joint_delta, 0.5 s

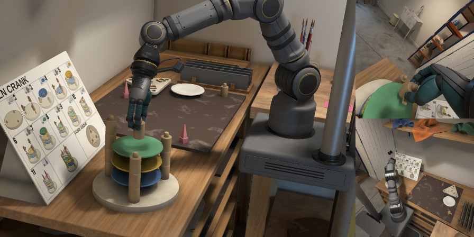R joints -40 27 0 83 36 50 -67, 397 392 1063, -1 -2 -100, 4 100 -2, 21, tips 13 22 104, 17 55 105, 3 55 105. Torso joints 589. Base. Camera -5 1542 1589, 24 -89 -39, -96 -28 6

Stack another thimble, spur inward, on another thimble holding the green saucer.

R471584527366477554500485t502516495i500487496m500495498 B500500500
